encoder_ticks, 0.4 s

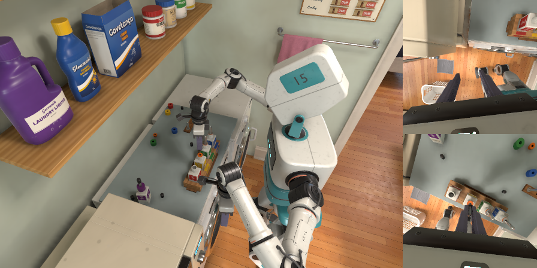R joints 109 24 -91 90 -73 97 -116, 457 -80 215, 0 0 -100, 6 -100 0, 10. L joints 123 67 -92 124 -64 105 -120, 326 278 239, 0 0 -100, 0 -100 0, 60. Torso joints 360. Base. Camera 354 735 1121, 8 -70 -71, -99 -10 -1
3290,2316,1018,3074,1222,3153,730,10,3442,2810,998,3457,1325,3246,687,60,360,0,0,2048

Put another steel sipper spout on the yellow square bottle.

3262,2328,988,3107,1195,3108,740,0,3440,2811,997,3460,1323,3244,687,60,362,0,0,2048
